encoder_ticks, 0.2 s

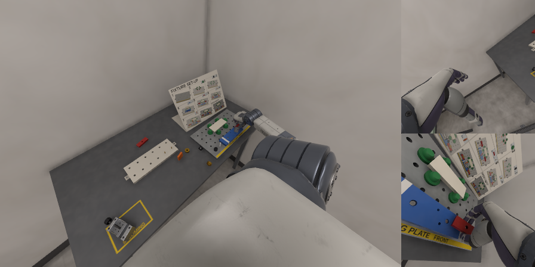R joints -27 46 27 87 32 -42 -7, 362 -688 62, -7 -40 -92, 98 -21 1, 29, tips 15 25 125, 24 68 125, 6 69 125, -10 40 66, -21 39 60. L joints -33 71 82 117 89 -103 9, 332 511 484, 0 0 -100, -100 0 0, 96, tips 15 12 123, 21 -106 124, 4 -106 125, -13 -107 122, -28 -104 102. Torso joints 873. Base. Head -45 50. Camera 105 -54 720, 45 -45 -77, -71 -71 0
1737,2577,2357,3042,2416,1574,1973,29,15,25,125,24,68,125,6,69,125,-10,40,66,-21,39,60,1675,2855,2983,3383,3065,875,2146,96,15,12,123,21,-106,124,4,-106,125,-13,-107,122,-28,-104,102,873,0,0,2048,1537,2618

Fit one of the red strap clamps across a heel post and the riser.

1737,2577,2357,3042,2417,1574,1973,10,15,30,124,24,67,125,6,66,125,-10,40,66,-21,39,59,1675,2855,2983,3383,3065,875,2146,96,15,12,123,21,-106,124,4,-106,125,-13,-107,122,-28,-104,102,873,0,0,2048,1539,2618
